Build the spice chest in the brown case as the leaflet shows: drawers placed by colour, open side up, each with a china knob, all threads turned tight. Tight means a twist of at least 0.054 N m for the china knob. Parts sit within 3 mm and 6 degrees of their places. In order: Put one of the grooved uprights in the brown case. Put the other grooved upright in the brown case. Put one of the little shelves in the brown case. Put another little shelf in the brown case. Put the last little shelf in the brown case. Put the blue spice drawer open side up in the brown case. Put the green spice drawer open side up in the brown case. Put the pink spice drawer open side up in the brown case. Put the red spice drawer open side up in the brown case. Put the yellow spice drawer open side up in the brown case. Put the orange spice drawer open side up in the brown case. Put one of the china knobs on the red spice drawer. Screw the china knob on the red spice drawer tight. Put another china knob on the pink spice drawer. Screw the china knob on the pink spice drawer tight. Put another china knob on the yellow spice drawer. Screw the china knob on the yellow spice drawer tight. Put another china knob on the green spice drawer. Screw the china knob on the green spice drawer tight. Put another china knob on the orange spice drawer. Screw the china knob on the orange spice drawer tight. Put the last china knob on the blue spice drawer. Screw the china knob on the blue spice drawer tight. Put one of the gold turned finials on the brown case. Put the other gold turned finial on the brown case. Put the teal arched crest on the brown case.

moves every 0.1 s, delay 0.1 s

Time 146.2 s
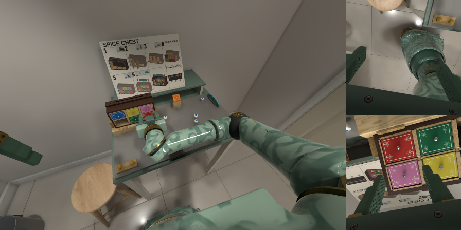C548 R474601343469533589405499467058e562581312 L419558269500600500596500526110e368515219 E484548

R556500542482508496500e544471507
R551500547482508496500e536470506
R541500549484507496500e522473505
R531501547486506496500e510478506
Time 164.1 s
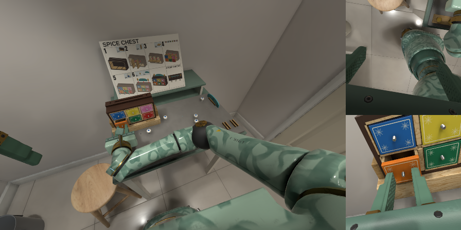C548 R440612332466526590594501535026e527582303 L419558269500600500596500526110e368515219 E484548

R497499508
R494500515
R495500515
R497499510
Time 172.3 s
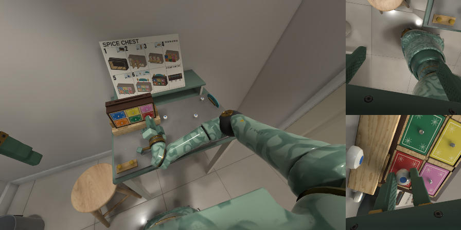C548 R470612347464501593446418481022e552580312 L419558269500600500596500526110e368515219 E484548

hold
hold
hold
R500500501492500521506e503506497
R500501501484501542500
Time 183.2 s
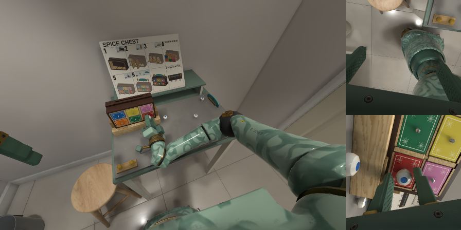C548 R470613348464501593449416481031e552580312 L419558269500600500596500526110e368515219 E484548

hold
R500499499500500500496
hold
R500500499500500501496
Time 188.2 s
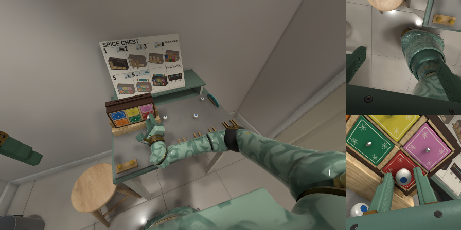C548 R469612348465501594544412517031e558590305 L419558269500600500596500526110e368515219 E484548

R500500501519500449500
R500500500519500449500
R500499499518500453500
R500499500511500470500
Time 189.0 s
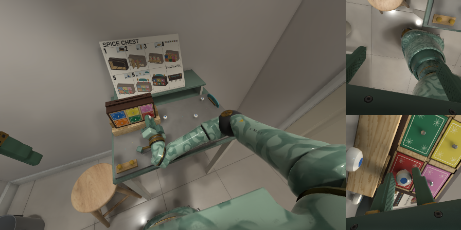C548 R470613348464501593446419480027e552580312 L419558269500600500596500526110e368515219 E484548

R501500500500500500496
R501500500500500500500
R500500500499500504496
R500500500492501521500e503506497
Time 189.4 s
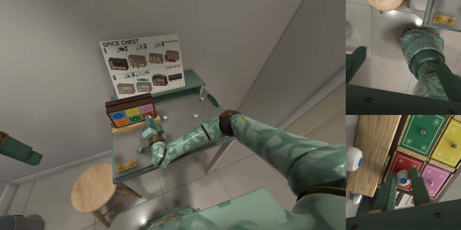C548 R470613348464501593446418480022e552579313 L419558269500600500596500526110e368515219 E484548

R500500500484500540500
R500500500481500549500
R501500500481500551500
R501500500481501551500
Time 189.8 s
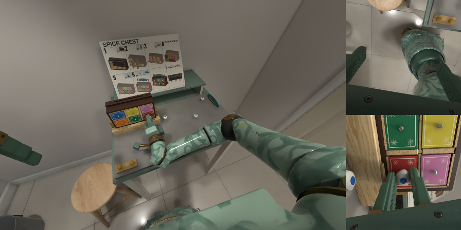C548 R469612348464501593492400498022e555584310 L419558269500600500596500526110e368515219 E484548

R501500500480501551500
R500500500480500551500e507515486
R500500500481500551500
R500500500481500551500
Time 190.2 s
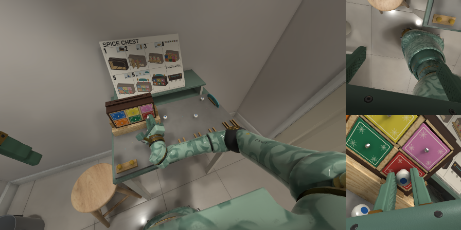C548 R469612348465501594554419521022e558592303 L419558269500600500596500526110e368515219 E484548

R500500500481500551500
R500500500480500551500e503514484
R500500500480500551500
R500501500480501552500
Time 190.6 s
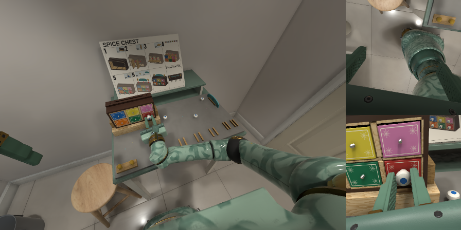C548 R469612348464501593592486535022e560599296 L419558269500600500596500526110e368515219 E484548

R500500500480501551500e500513482
R500500500481501550500
R500500500481501551500
R500500500481501551500
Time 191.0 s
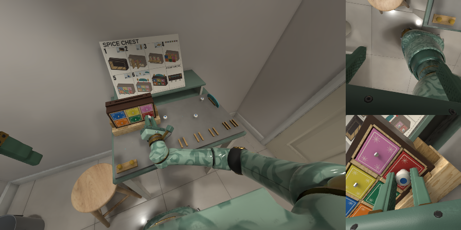C548 R469612348464501593567570525022e561604288 L419558269500600500596500526110e368515219 E484548

R500500500480500551500e497510482
R500500500480500550500
R499500500481501548500
R500500500488501530500
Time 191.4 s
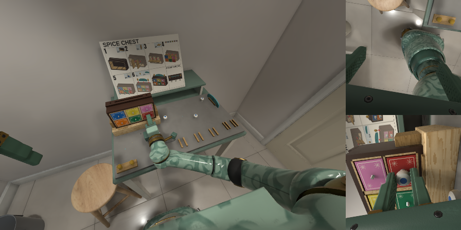C548 R469612348464501593509600503022e560609280 L419558269500600500596500526110e368515219 E484548

R500500500496500511510
R500500500499500502509
hold
hold
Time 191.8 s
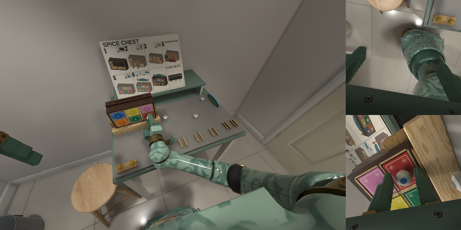C548 R469612348465501594472595489031e558611276 L419558269500600500596500526110e368515219 E484548

hold
hold
R500500500508499479500e504495513
R500500500516499458500
R500499501519500449500
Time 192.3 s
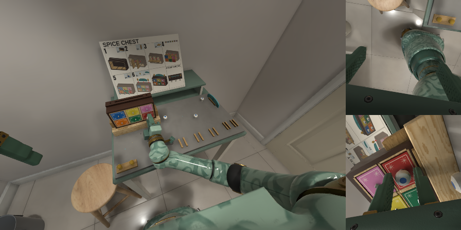C548 R469612348464501593484598493031e559610278 L419558269500600500596500526110e368515219 E484548

R501499500519500449500e503489521
R501499500520499448500
R500500500519499449500
R500500500519500449500
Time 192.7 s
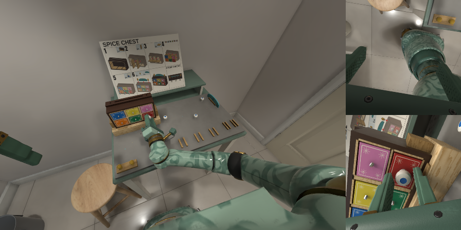C548 R469612348465501594548586517031e561605287 L419558269500600500596500526110e368515219 E484548

R500499500519500449500e499486519
R500499500519499449500
R501499500519499449500
R500500500519499449500
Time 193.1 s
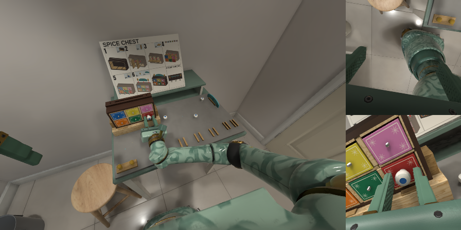C548 R469612348465501594593513535031e560600295 L419558269500600500596500526110e368515219 E484548

R500499500520500449500e495484519
R500499500519500449500
R500500500519500449500
R500500499519500450500
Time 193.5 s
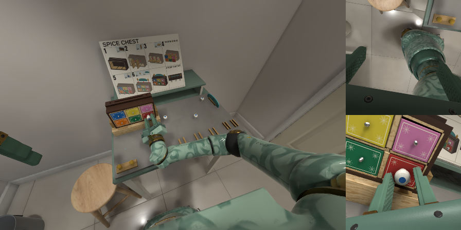C548 R470612348465501594572437528031e559593302 L419558268500600500596500526110e368515219 E484548

R500499499519500449500e492481515
R500499500518500449500
R500500500519500449500
R500500500519500449500
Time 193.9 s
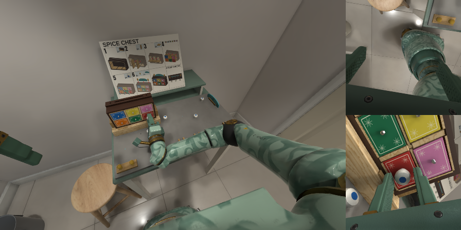C548 R470612348465501594508400504031e556586308 L419558269500600500596500526110e368515219 E484548

R500499500517500452500
R500499500511500469500
R500500499504500488496
hold
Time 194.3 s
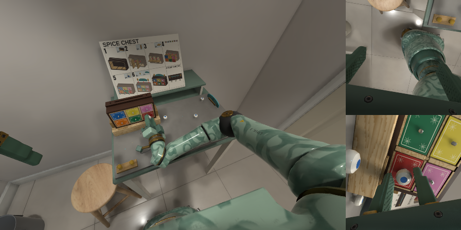C548 R470613348465501594447417481031e552580312 L419558269500600500596500526110e368515219 E484548

R500499500500500501496
hold
R500500500500500501496
hold
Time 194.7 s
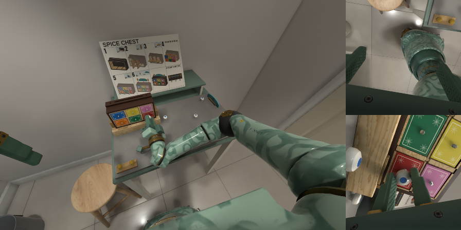C548 R470612348465501594446418480023e552580312 L419558269500600500596500526110e368515219 E484548

R500500500498500504496
R500500500491500521500e504505497
R500500500484500541500
R500500500481500551500
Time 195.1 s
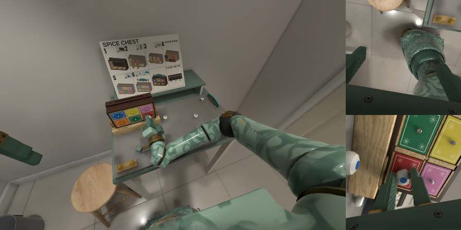C548 R469613348465501594457411485022e553581312 L419558269500600500596500526110e368515219 E484548

R501500500480500553500
R501500500480500553500
R501500500480501553500e508517487
R500500500480501553500
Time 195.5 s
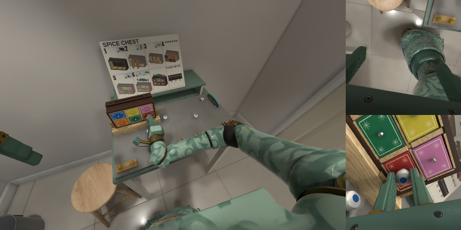C548 R469612348464501593531406513022e557589306 L419558269500600500596500526110e368515219 E484548

R500500500480500553500
R500500500480500553500
R500500500480500552500
R500499500480501553500e502514483
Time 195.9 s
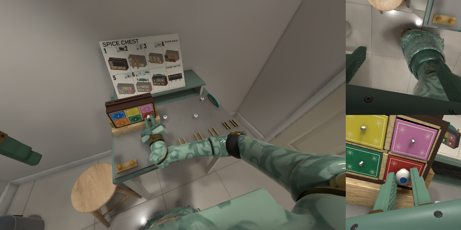C548 R469612348464501593587463534022e560596299 L419558268500600500596500526110e368515219 E484548

R500499500480501553500
R500500500480501552500
R500500501480501553500
R500500501480501553500e499512481
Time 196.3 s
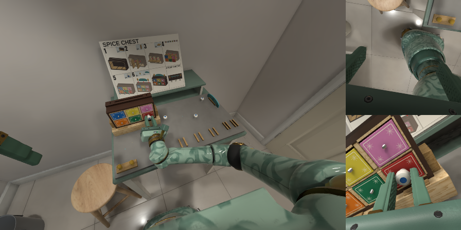C548 R469612348464501593584543532022e561602292 L419558269500600500596500526110e368515219 E484548

R500500500480501552500
R501500500483501544500
R501500500486500536500
R501501500488500532500e498505490
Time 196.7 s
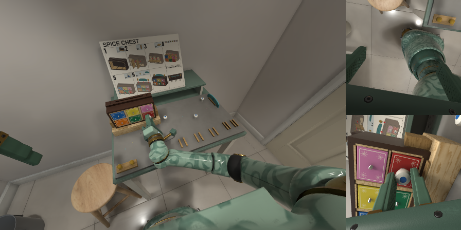C548 R469612348465501593532594511023e560607283 L419558269500600500596500526110e368515219 E484548

R500501500489501530500
R500501500489501528500
R501501500489500526500
R501501500492500518500
